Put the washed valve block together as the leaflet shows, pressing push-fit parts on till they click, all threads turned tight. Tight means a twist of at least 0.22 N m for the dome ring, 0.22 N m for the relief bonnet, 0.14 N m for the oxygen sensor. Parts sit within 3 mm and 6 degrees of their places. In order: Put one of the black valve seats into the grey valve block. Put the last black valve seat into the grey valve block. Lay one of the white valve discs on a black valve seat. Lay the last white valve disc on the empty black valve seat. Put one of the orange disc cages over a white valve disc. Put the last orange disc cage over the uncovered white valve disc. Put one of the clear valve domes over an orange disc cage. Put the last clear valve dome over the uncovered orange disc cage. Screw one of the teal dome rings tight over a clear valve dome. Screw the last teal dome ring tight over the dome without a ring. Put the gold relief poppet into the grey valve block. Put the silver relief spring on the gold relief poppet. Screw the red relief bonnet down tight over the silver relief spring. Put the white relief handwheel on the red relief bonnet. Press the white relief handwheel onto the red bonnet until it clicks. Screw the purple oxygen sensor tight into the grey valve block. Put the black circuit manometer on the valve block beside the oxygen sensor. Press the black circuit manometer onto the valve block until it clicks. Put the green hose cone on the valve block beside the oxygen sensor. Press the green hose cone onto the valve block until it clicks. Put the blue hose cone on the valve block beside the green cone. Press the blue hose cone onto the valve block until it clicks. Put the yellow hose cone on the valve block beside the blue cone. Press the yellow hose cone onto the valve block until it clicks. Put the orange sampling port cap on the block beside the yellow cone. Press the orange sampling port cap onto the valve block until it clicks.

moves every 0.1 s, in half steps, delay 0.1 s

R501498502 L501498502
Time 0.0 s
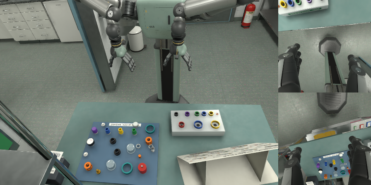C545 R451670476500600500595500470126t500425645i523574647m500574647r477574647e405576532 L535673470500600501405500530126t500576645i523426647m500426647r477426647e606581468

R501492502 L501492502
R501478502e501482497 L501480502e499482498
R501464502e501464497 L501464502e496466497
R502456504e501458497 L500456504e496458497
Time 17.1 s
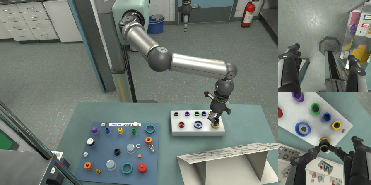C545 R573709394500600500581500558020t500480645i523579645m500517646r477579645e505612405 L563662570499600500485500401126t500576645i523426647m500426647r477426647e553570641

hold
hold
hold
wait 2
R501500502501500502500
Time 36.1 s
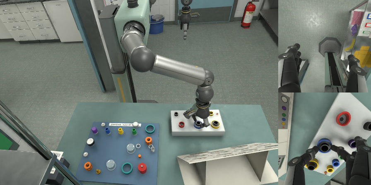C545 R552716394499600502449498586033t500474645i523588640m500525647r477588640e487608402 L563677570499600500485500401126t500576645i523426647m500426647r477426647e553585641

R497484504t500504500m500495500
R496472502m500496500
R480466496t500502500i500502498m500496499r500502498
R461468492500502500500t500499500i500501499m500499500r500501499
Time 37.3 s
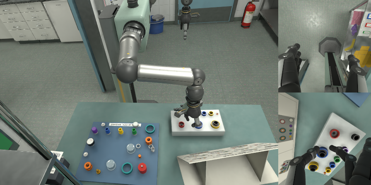C545 R540709391499600503453497588026t500477645i523603629m500520646r477603629e471618399 L563677570499600500485500401126t500576645i523426647m500426647r477426647e553585641

R475498499498502501500e482508500
R473498499498504501500e481484502
R460498499500506500500e473446508
R445500497500506500500e470418516
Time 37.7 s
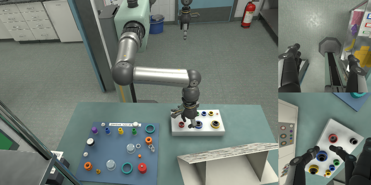C545 R535710391499600502455498589026t500477645i523603629m500520646r477603629e466621399 L563677570499600500485500401126t500576645i523426647m500426647r477426647e553585641

R437502497500508500500e473414522
R437504499500508500500e477430522
R430502498500508500500e469440524
R404504499500512500500
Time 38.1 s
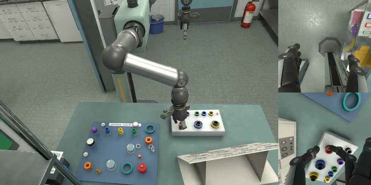C545 R522710389499600501460498591026t500477645i523603629m500520646r477603629e460603403 L563677571499600500485500401126t500576645i523426647m500426647r477426647e553585641

R378504500500516500500
R368504507502516499500
R368504512500516500500
R370506515500518500500
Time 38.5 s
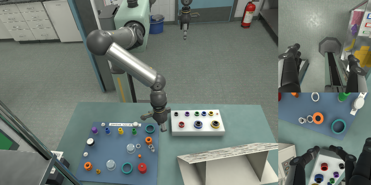C545 R497711389500600501470499595026t500477645i523603629m500520646r477603629e447589412 L563677570499600500485500401126t500576645i523426647m500426647r477426647e553585641

R373506521500518500500
R372504525500516500500
R374504529500516500500
R375504535500516500500e465470552
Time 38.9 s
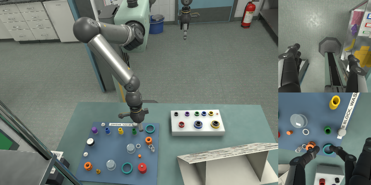C545 R469712394500600501482499598026t500477645i523603629m500520646r477603629e435581423 L563677570499600500485500401126t500576645i523426647m500426647r477426647e554585641

R376506537500516500500
R378504540500518500500
R379506544500518500500e485476538
R380506550500516500500e521468517
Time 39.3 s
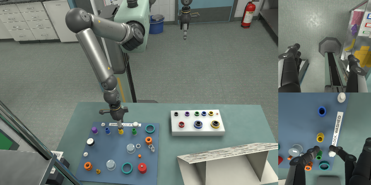C545 R446713400501600500494500600026t500477645i523603629m500520646r477603629e426575435 L563677570499600500485500401126t500576645i523426647m500426647r477426647e553585641

R388506549501516502500e541474494
R398508546501516502500e539488479
R417514539500512500500e529506468
R440524528e516522464
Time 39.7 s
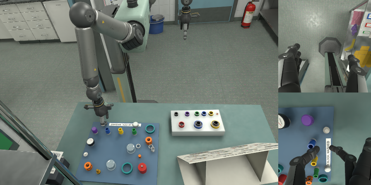C545 R419715412500600500507500600026t500477645i523603629m500520646r477603629e432571435 L563677570499600500485500401126t500576645i523426647m500426647r477426647e554585641

R462530518e509532463
R480528509e507528468
R494520505e507520477
R499508503e504510489
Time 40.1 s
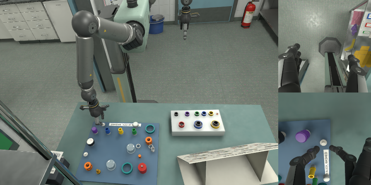C545 R412721415500600500507500600026t500477645i523603629m500520646r477603629e434576427 L563677570499600500485500401126t500576645i523426647m500426647r477426647e554585641

hold
hold
hold
hold
hold
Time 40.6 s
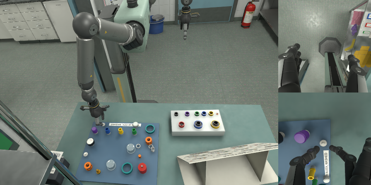C545 R412722415500600500507500600026t500477645i523603629m500520646r477603629e435577426 L563677570499600500485500401126t500576645i523426647m500426647r477426647e554585641

hold
R499500503
hold
R497508499
R497518495497502499500
R497522495
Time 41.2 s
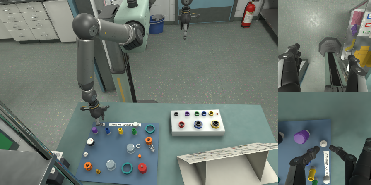C545 R412723415500600500508500600026t500477645i523603629m500520646r477603629e435578426 L563677571499600500485500401126t500576645i523426647m500426647r477426647e554585641

R497520499500500500500
R499512503
hold
hold
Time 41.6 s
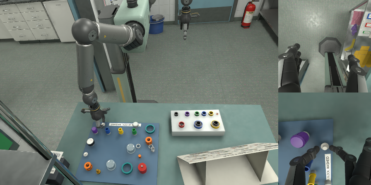C545 R412727414500600500508500600026t500477645i523603629m500520646r477603629e433582424 L563677570499600500485500401126t500576645i523426647m500426647r477426647e554585641

Rt500503500m500498500
Rt500505500m500496500
Rm500496500
Rt500505500m500496500
Rt500505500m500496500
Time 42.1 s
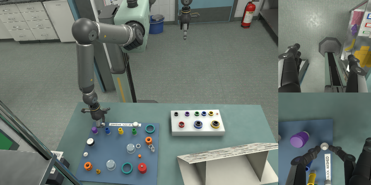C545 R412727414500600500508500600019t500481645i523603629m500517646r477603629e433582424 L563677570499600500485500401126t500576645i523426647m500426647r477426647e554585641

Rt500505500m500496500
Rt500505500m500495500
Rt500505500m500495500
Rt500501500m500499500
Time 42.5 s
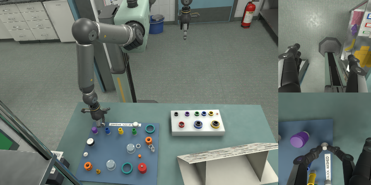C545 R412727414500600500508500600011t500485645i523603629m500514646r477603629e433582424 L563677570499600500485500401126t500576645i523426647m500426647r477426647e554585641

R498500501t500503498i500498501m500494497r500498501
Rt500506497i500496504m500489495r500496504
Rt500508496i500494505m500487494r500494505
Ri500494505r500494505
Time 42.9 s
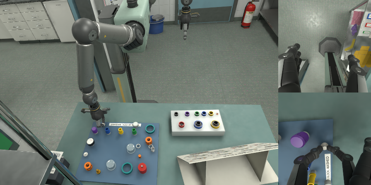C545 R412727414500600500508500600009t500487645i523601630m500513647r477601630e433582424 L563677570499600500485500401126t500576645i523426647m500426647r477426647e554585641

Ri500494505m500486494r500494505
Ri500494505r500494505
Rt500507498i500493505r500493505
hold
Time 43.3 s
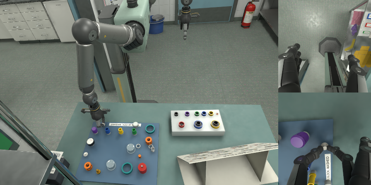C545 R412727414500600500508500600008t500488644i523595635m500513647r477595635e433582424 L563677570499600500485500401126t500576645i523426647m500426647r477426647e554585641

hold
Ri500496502r500496502
R499500503i500496503r500496503
R499502503i500495503r500495503
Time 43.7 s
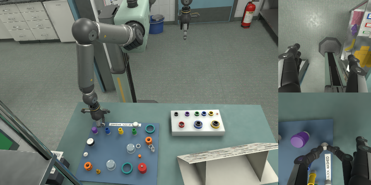C545 R412727414500600500508500600008t500488644i523587641m500513647r477587641e433582424 L563677570499600500485500401126t500576645i523426647m500426647r477426647e554585641

hold
Ri500501499r500501499
Ri500500499r500500499
R499500503
R503488501i500497502r500497502
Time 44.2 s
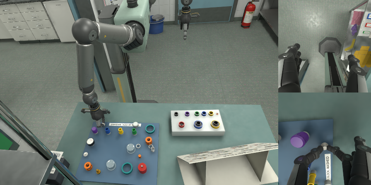C545 R412727414500600500508500600008t500487644i523584642m500513647r477584642e433582424 L563677570499600500485500401126t500576645i523426647m500426647r477426647e554585641

R508470498i500495503r500495503
R520448491e545458507
R539434484i500499500r500499500e585452497
R571442473e590456499
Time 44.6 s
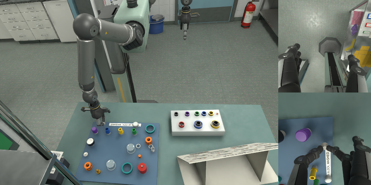C545 R414721413500600500508500600007t500487645i523580645m500512646r477580645e438577425 L563677570499600500485500401126t500576645i523426647m500426647r477426647e554585641

R601462461i500500499r500500499
R616480456i500498501r500498501
R621488456500500500500
R623490461
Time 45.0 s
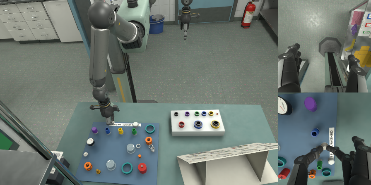C545 R434712404500600500508500600007t500487645i523579644m500512646r477579644e454569426 L563677570499600500485500401126t500576645i523426647m500426647r477426647e554585641

R625490465500498500500e533492500
R630490467e525498497
R629488469
R630490476
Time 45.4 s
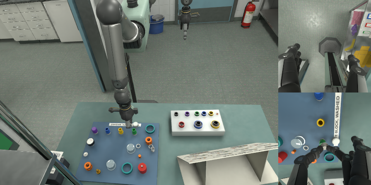C545 R459711397500600500508500600007t500487645i523578645m500512646r477578645e462567426 L563677570499600500485500401126t500576645i523426647m500426647r477426647e554585641

R632490479
R632490484e523520478
R632490488e524526475
R633488495e542526478
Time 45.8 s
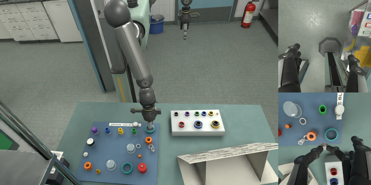C545 R492709391500600500508500600007t500487645i523578645m500512646r477578645e469569422 L563677570499600500485500401126t500576645i523426647m500426647r477426647e553585641

R632488499498500501500e559526479
R633488505e567526483
R634490512e574526489
R625490516e569528492
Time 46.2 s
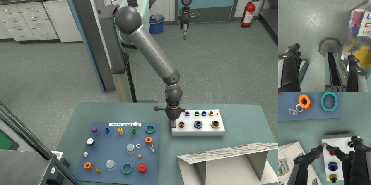C545 R521707390500600500508500600007t500487645i523578645m500512646r477578645e480574418 L563677570499600500485500401126t500576645i523426647m500426647r477426647e553585641

R615490518e566528495
R590494517e560524500
R569500516e547524497
R541508512e526526490
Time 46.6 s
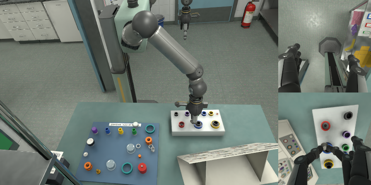C545 R546706393500600500509500600007t500487645i523578645m500512646r477578645e494580418 L563677570499600500485500401126t500576645i523426647m500426647r477426647e553585641

R517514507e511526486
R504512503e505518491
Re505510496
hold
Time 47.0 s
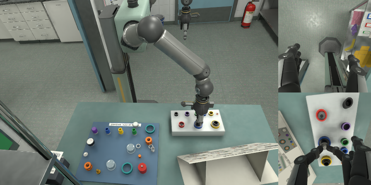C545 R552709394500600500509500600007t500487645i523578645m500512646r477578645e497584415 L563677570499600500485500401126t500576645i523426647m500426647r477426647e553585641

hold
hold
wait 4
R497496504
R497494504
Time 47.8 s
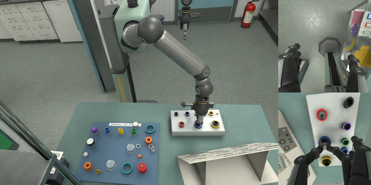C545 R552709394500600500508500600007t500487645i523578645m500512646r477578645e497584415 L563677570499600500485500401126t500576645i523426647m500426647r477426647e553585641

hold
hold
hold
R500500500504498500500
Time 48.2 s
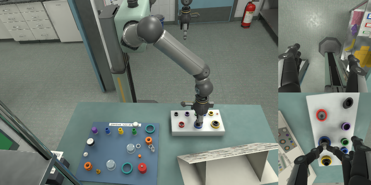C545 R552709394500600500508500600007t500487645i523578645m500512646r477578645e497584415 L563677570499600500485500401126t500576645i523426647m500426647r477426647e553585641

R504502498510498498500
R504504498513500494500
R500506500
R498506501
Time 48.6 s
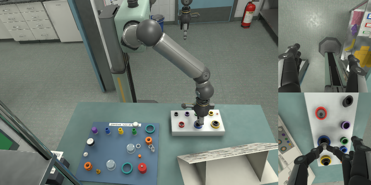C545 R553710394502600506508494600007t500487645i523578645m500512646r477578645e496586414 L563677570499600500485500401126t500576645i523426647m500426647r477426647e553585641

R499506503500500500500
R500504504
R497506504
R496506502
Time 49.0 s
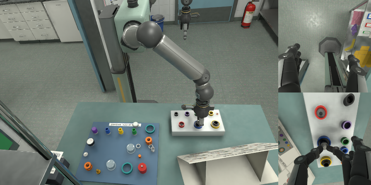C545 R553712394503600507508493599007t500487645i523578645m500512646r477578645e496588413 L563677571499600500485500401126t500576645i523426647m500426647r477426647e553585641

R496506502
R499504503
R499502503
R499498503
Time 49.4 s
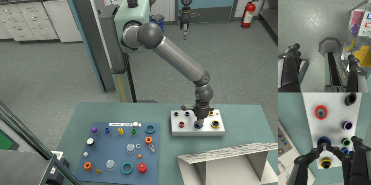C545 R553713394503600507508493599007t500487645i523578645m500512646r477578645e496589412 L563677570499600500485500401126t500576645i523426647m500426647r477426647e553585641

hold
hold
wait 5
Rt500506497m500490496
Rt500502499m500496499
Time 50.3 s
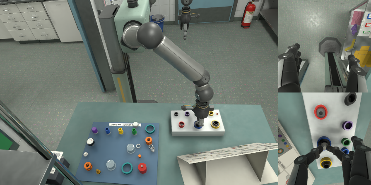C545 R553713394503600507508493599007t500487645i523578645m500512646r477578645e497589412 L563677570499600500485500401126t500576645i523426647m500426647r477426647e553585641

Rt500499500m500501500
hold
Rt500499500m500501500
Rt500499500
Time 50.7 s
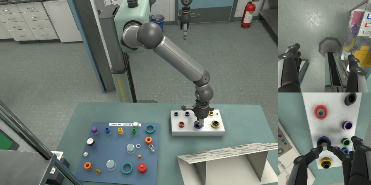C545 R553713394502600507508493599010t500486645i523578645m500514646r477578645e497589412 L563677570499600500485500401126t500576645i523426647m500426647r477426647e553585641

Rt500497500m500502500
Rt500493500i500507496m500505500r500507496
Rt500493500i500514492m500505500r500514492
Rt500496500i500517490m500503500r500514492
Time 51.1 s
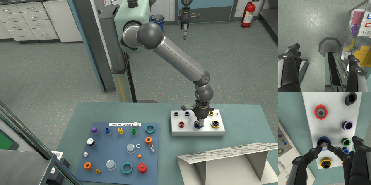C545 R553713394503600507508493599017t500482645i523581644m500517646r477581644e497589412 L563677570499600500485500401126t500576645i523426647m500426647r477426647e553585641

R497494504i500513491r500513491
R496484502t500498500i500511492m500502500r500512491
R496470502i500507494
R483464501i500505496r500506495
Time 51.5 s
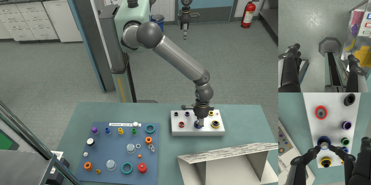C545 R553711393503600507508493599023t500479645i523599632m500519647r477598633e496588413 L563677570499600500485500401126t500576645i523426647m500426647r477426647e553585641

R465466497500498500500i500502498
R436480491500494500500i500503497
R406496485498490501500
R383506482498486501500i500503497e435480502
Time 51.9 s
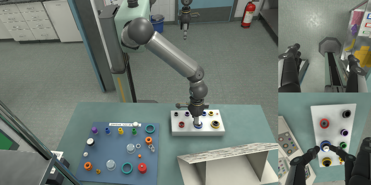C545 R543706392502600507505493600025t500478645i523600631m500520647r477602629e488583413 L563677571499600500485500401126t500576645i523426647m500426647r477426647e553585641

R373508480498484501500e435476509
R372506481498484501500e442474514
R370508482498484501500e446476517
R369508480498484501500e453478518
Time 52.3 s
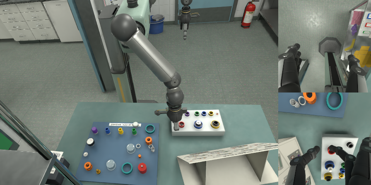C545 R515708387501600506493495600025t500478645i523600631m500520647r477602629e473578415 L563677570499600500485500401126t500576645i523426647m500426647r477426647e553585641

R371508480498484501500e461480516
R371508480497484499500e465484515
R369508480497484499500
R369508480498484501500
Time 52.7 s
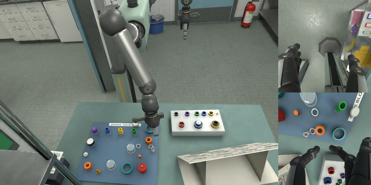C545 R487710383501600504481496598025t500478645i523600631m500520647r477602629e464574418 L563677570499600500485500401126t500576645i523426647m500426647r477426647e553585641

R371508480498486501500
R369508480498486501500
R373508480497484499500
R369510480497484499500
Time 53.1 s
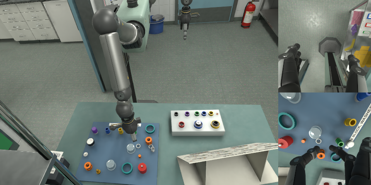C545 R463711378500600503471497596025t500478645i523600631m500520647r477602629e457574420 L563677570499600500485500401126t500576645i523426647m500426647r477426647e553585641

R371510480497484499500
R371508480497484499500
R371508480498484501500
R369508480496486502500
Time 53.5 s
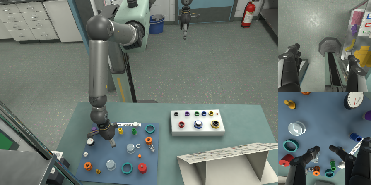C545 R431714373500600502457498590025t500478645i523600631m500520647r477602629e450578418 L563677570499600500485500401126t500576645i523426647m500426647r477426647e553585641

R369508480496486500500
R380508482497486499500
R393510484497486499500
R417518489
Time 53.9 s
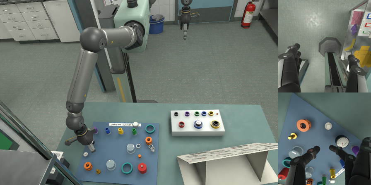C545 R407715369500600501449500586025t500478645i523600631m500520647r477602629e441588415 L563677570499600500485500401126t500576645i523426647m500426647r477426647e554585641

R441524493
R468526498
R487522500
R496512502
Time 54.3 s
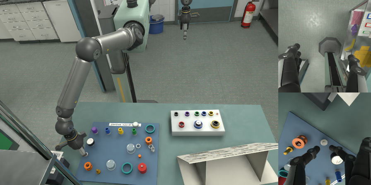C545 R393721367501600500445500584025t500478645i523600631m500520647r477602629e434597414 L563677570499600500485500401126t500576645i523426647m500426647r477426647e554585641

hold
hold
hold
hold
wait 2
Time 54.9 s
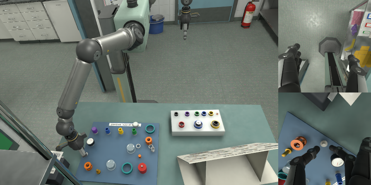C545 R393722367500600500445500584025t500478645i523600631m500520647r477602629e434598413 L563677570499600500485500401126t500576645i523426647m500426647r477426647e554585641

R500508500
R500518500
R500520500
R500516500
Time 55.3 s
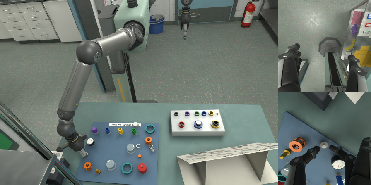C545 R393724367500600500446500584025t500478645i523600631m500520647r477602629e433600413 L563677570499600500485500401126t500576645i523426647m500426647r477426647e554585641

hold
R499500503
Rt500502500i500502498m500498500
Rt500505500m500495500
hold
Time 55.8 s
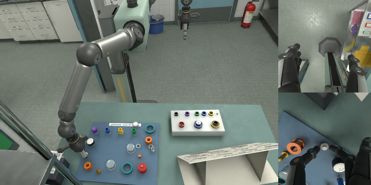C545 R393726367500600500445500584024t500478645i523600631m500520647r477602629e433602412 L563677570499600500485500401126t500576645i523426647m500426647r477426647e554585641

Rt500505500m500495500
Rt500505500m500495500
Rt500505500m500495500
Rt500505500m500495500
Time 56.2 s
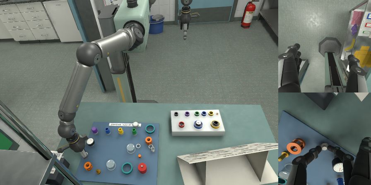C545 R393726367500600500445500584013t500484645i523600632m500514647r477602629e433602412 L563677570499600500485500401126t500576645i523426647m500426647r477426647e554585641

Rt500502500m500495500
Rt500502499m500495498
Rt500505497i500500499m500490495r500496504
Rt500509496i500497503m500487493r500494505
